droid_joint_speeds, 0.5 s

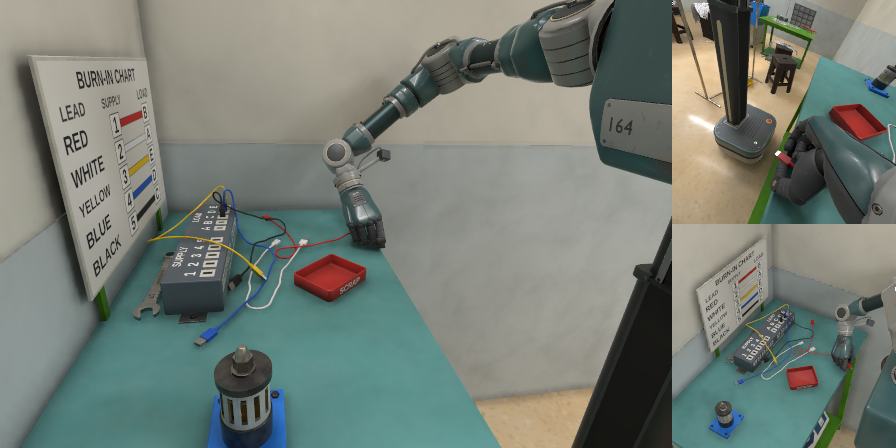R joints 55 84 -95 89 127 -71 -99, 271 -391 816, -33 -1 -94, -3 100 0, 9, tips 18 30 106, 18 65 108, 6 44 74, -10 40 66, -21 39 60. Torso joints 738. Base. Camera 516 368 1194, -17 -91 -39, -98 17 4

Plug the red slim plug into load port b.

[-0.09, 0.22, 0.00, 0.16, 0.22, 0.43, -0.04, 0.89, 0.000, 0.000, 0.000, 0.000, 0.000, 0.000, 0.000, 0.000, 0.000, 0.000, 0.000, 0.000, 0.000, 0.000, 0.000, 0.000, 0.000, 0.000, 0.000]
